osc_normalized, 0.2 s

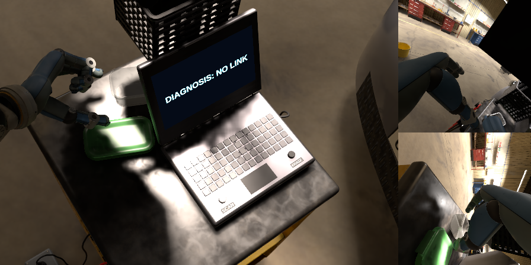R 782 -257 999, 56 -57 -60, 71 70 0, 72, tips 26 8 198, 26 142 200, 11 70 119, -19 65 107. L 630 80 1267, 54 -67 -51, -76 -65 6, 154, tips 26 17 196, 37 -167 199, 7 -168 200, -22 -169 194. Camera 377 -714 1988, 42 18 -89, 54 -84 8

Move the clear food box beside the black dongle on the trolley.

[0.096, -0.005, -0.020, 0.000, 0.001, 0.007, 0.12, -0.001, 0.032, 0.000, 0.003, -0.020, 0.000, 0.000, 0.000, -0.010, 0.000, 0.000, -0.010, 0.000, 0.000, 0.000, 0.000, 0.000, 0.000, -1.00, 0.000, 0.000, 0.000, 0.000, 0.000, 0.000, 0.000, 0.000, 0.000, 0.000, 0.000, 0.000]
